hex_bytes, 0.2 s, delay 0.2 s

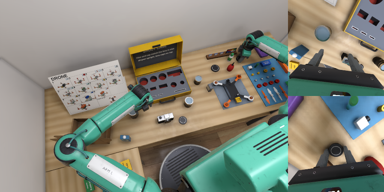R 611 1081 754, 0 100 0, -28 0 -96, 46. L -75 945 339, 0 100 0, 87 0 49, 77. Base. Camera 1097, -7 91 40, 100 8 0

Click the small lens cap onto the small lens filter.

7FF800779800800800ACF8008008008008008004C8800800800
